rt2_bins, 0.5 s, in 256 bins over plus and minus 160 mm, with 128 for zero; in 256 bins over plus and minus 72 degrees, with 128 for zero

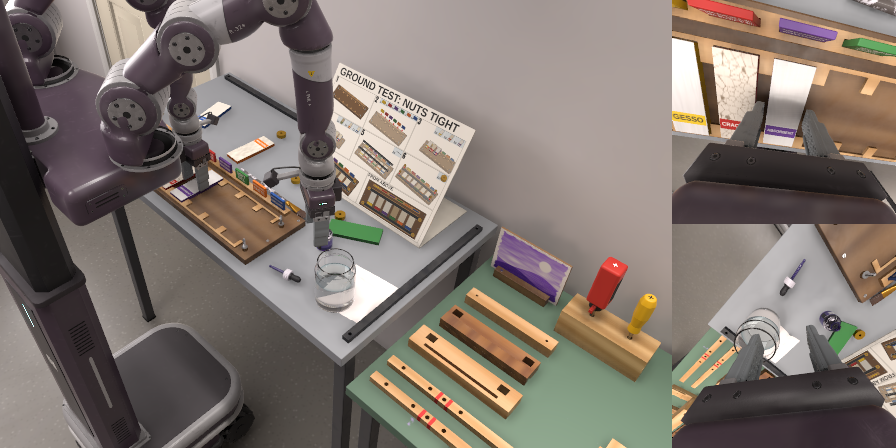R 282 -406 981, -1 1 -100, 52 85 0, 61. L 277 28 866, 0 0 -100, 1 -100 0, 55. Base. Camera -353 -1056 1828, 54 50 -68, 70 -72 2

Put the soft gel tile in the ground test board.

0 222 134 84 128 128 96 74 123 179 160 128 128 189 106 128 128 128
